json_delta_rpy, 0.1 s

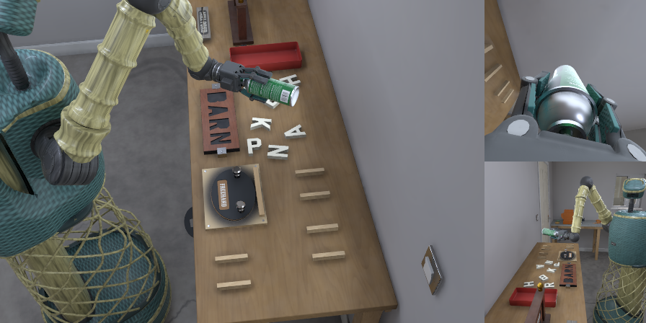R 698 -261 318, 52 -86 -1, 1 -1 100, 64. Camera 6 -1323 1470, 31 56 -77, 85 -53 -4

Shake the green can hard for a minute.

{"arm": {"position": {"x": -24.1, "y": 39.7, "z": 0.3}, "grip": 0.49}}
